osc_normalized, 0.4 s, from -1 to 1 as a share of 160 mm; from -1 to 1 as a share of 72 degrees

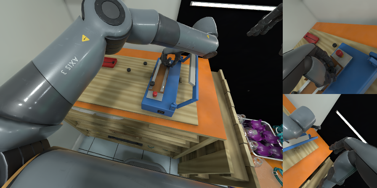R 522 -303 320, 0 0 -100, 97 26 0, 96, tips 17 -13 122, 29 106 123, 6 107 125, -18 107 121. L 632 -40 113, 0 -1 -100, -38 -93 1, 18, tips 17 -29 123, 25 -64 124, 6 -63 125, -13 -40 66. Base. Camera 123 14 482, 59 12 -80, 19 -98 0

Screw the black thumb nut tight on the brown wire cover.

[0.000, 0.000, 0.000, 0.000, 0.000, 0.000, -1.00, 0.000, 0.000, 0.000, 0.000, 0.000, 0.000, 0.000, 0.000, 0.000, 0.000, 0.000, 0.000, 0.000, 0.005, -0.002, 0.002, 0.000, -0.376, 0.96, -0.001, -0.020, -0.010, -0.001, 0.009, -0.003, 0.000, 0.013, -0.002, 0.000, 0.000, -0.014, 0.000, 0.000, 0.000]
